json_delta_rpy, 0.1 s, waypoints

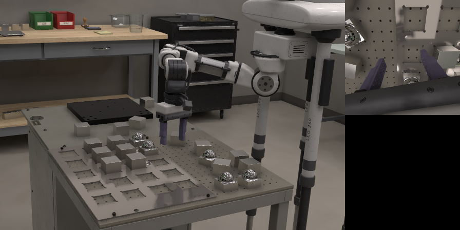R 705 145 93, 2 0 -100, 97 23 2, 66. Base. Camera 1393 1458 619, -44 -85 -29, -89 45 4

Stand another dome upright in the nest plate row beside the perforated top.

{"arm": {"position": {"x": -108.8, "y": 27.9, "z": -11.7}, "rotation": {"roll": 0.0, "pitch": -0.1, "yaw": 11.6}}, "base": {"forward": -0.5, "left": -0.1, "turn_left": 0.0}}
